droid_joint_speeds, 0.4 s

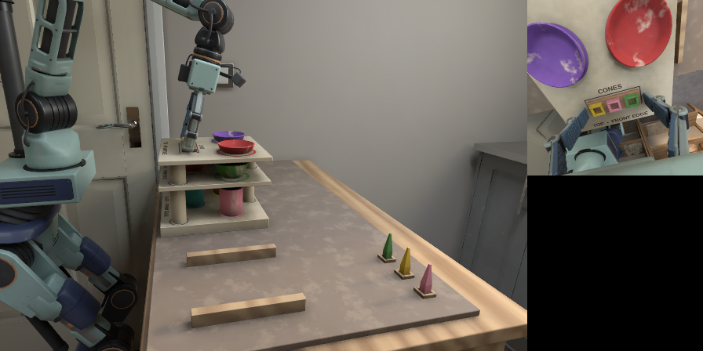R joints 38 18 12 96 -10 81 -21, 372 -224 198, -27 1 -96, -4 -100 0, 115. Torso joints 327. Base. Camera 317 -1043 366, 27 91 -30, 96 -28 2

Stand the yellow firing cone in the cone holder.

[-0.02, 0.00, 0.01, -0.12, 0.01, 0.11, 0.01, 0.17, 0.000, 0.000, 0.000, 0.000]
